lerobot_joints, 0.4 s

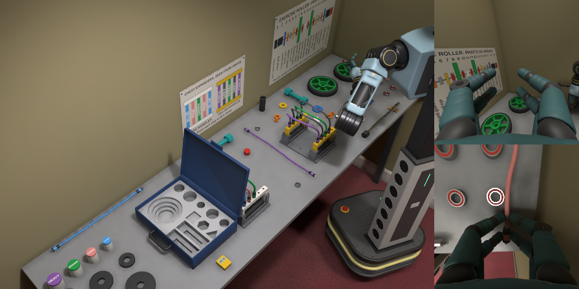R joints 18 46 -40 85 49 -69 87, 453 -319 45, 10 4 -99, 44 -90 1, 3, tips 18 -8 132, 19 11 132, -19 12 131, -19 -12 131. L joints -34 39 -28 132 51 25 39, 377 92 332, 86 -46 22, -43 -89 -18, 34, tips 19 25 132, 19 -25 131, -19 -25 131, -19 25 131. Torso joints 817. Base. Camera -1104 1297 1447, 69 -23 -68, -32 -95 0
{"right_j1.pos": 18.5, "right_j2.pos": 46.3, "right_j3.pos": -40.1, "right_j4.pos": 85.0, "right_j5.pos": 48.6, "right_j6.pos": -68.8, "right_j7.pos": 86.9, "right_grip.pos": 3, "right_thumb_x.pos": 18.5, "right_thumb_y.pos": -8.2, "right_thumb_z.pos": 131.7, "right_index_x.pos": 18.6, "right_index_y.pos": 10.8, "right_index_z.pos": 131.6, "right_middle_x.pos": -18.6, "right_middle_y.pos": 11.7, "right_middle_z.pos": 130.6, "right_ring_x.pos": -18.6, "right_ring_y.pos": -12.1, "right_ring_z.pos": 130.5, "left_j1.pos": -33.7, "left_j2.pos": 39.1, "left_j3.pos": -28.2, "left_j4.pos": 131.9, "left_j5.pos": 51.3, "left_j6.pos": 25.2, "left_j7.pos": 38.7, "left_grip.pos": 30, "left_thumb_x.pos": 18.6, "left_thumb_y.pos": 25.4, "left_thumb_z.pos": 131.6, "left_index_x.pos": 18.6, "left_index_y.pos": -24.8, "left_index_z.pos": 131.2, "left_middle_x.pos": -18.6, "left_middle_y.pos": -25.4, "left_middle_z.pos": 131.5, "left_ring_x.pos": -18.6, "left_ring_y.pos": 25.2, "left_ring_z.pos": 131.3, "t1.pos": 817.3, "forward.pos": 0.0, "left.pos": 0.0, "turn_left.pos": 0.0}

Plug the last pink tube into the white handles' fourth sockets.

{"right_j1.pos": 18.7, "right_j2.pos": 52.2, "right_j3.pos": -34.6, "right_j4.pos": 98.2, "right_j5.pos": 52.6, "right_j6.pos": -70.2, "right_j7.pos": 91.1, "right_grip.pos": 0, "right_thumb_x.pos": 18.5, "right_thumb_y.pos": 20.5, "right_thumb_z.pos": 113.0, "right_index_x.pos": 18.6, "right_index_y.pos": -29.1, "right_index_z.pos": 102.1, "right_middle_x.pos": -18.6, "right_middle_y.pos": -25.8, "right_middle_z.pos": 103.9, "right_ring_x.pos": -18.6, "right_ring_y.pos": 24.6, "right_ring_z.pos": 104.8, "left_j1.pos": -33.6, "left_j2.pos": 39.0, "left_j3.pos": -28.2, "left_j4.pos": 131.7, "left_j5.pos": 51.4, "left_j6.pos": 25.2, "left_j7.pos": 38.8, "left_grip.pos": 30, "left_thumb_x.pos": 18.6, "left_thumb_y.pos": 25.4, "left_thumb_z.pos": 131.6, "left_index_x.pos": 18.6, "left_index_y.pos": -24.7, "left_index_z.pos": 131.1, "left_middle_x.pos": -18.6, "left_middle_y.pos": -25.4, "left_middle_z.pos": 131.4, "left_ring_x.pos": -18.6, "left_ring_y.pos": 25.6, "left_ring_z.pos": 131.2, "t1.pos": 817.6, "forward.pos": 0.0, "left.pos": 0.2, "turn_left.pos": 0.0}
